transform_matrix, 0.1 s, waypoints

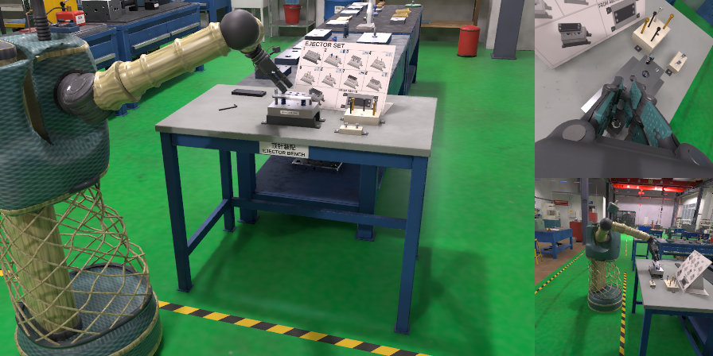R 838 -321 152, 52 -37 -77, -58 -81 0, 15. Base. Camera -621 -1765 706, 62 66 -42, 72 -69 -3
matrix: 0.627 -0.580 0.520 0.838 -0.446 -0.815 -0.372 -0.321 0.639 0.001 -0.769 0.152; gripper: 0.015
base: 0.000 0.000 0.000

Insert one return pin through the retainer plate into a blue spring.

matrix: 0.623 -0.584 0.521 0.838 -0.444 -0.812 -0.379 -0.321 0.644 0.005 -0.765 0.152; gripper: 0.026
